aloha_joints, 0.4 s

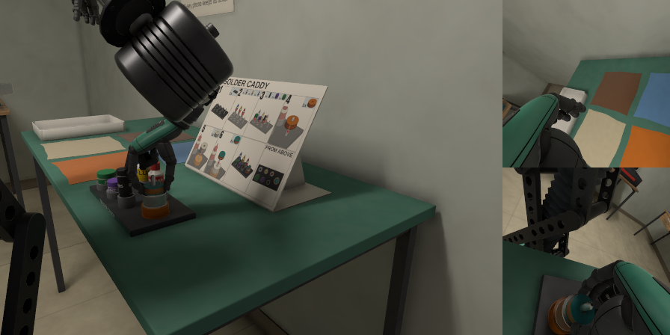R joints -31 41 11 115 78 -89 -98, 209 -289 76, 1 0 -100, -24 97 0, 32, tips 15 21 124, 24 69 125, 6 67 125, -10 42 56, -22 42 51. L joints 62 -17 -18 72 -8 -100 23, 596 -20 424, 0 0 -100, -100 0 0, 96, tips 15 12 123, 21 -106 124, 4 -106 125, -13 -107 122, -28 -104 102. Torso joints 418. Base. Camera -471 -507 334, 95 2 -30, 3 -100 0
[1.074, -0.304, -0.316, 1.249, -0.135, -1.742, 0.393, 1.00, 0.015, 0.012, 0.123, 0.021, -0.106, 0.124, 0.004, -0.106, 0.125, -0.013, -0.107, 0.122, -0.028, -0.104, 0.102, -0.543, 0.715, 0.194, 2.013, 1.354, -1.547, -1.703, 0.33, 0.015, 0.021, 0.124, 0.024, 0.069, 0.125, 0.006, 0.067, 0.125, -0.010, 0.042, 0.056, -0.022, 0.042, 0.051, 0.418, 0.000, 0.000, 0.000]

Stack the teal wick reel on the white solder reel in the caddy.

[1.074, -0.304, -0.315, 1.248, -0.135, -1.742, 0.393, 1.00, 0.015, 0.012, 0.123, 0.021, -0.106, 0.124, 0.004, -0.106, 0.125, -0.013, -0.107, 0.122, -0.028, -0.104, 0.102, -0.544, 0.714, 0.193, 2.012, 1.353, -1.545, -1.704, 0.40, 0.015, 0.017, 0.124, 0.024, 0.073, 0.126, 0.006, 0.071, 0.125, -0.011, 0.043, 0.056, -0.021, 0.041, 0.051, 0.418, 0.000, 0.000, 0.000]
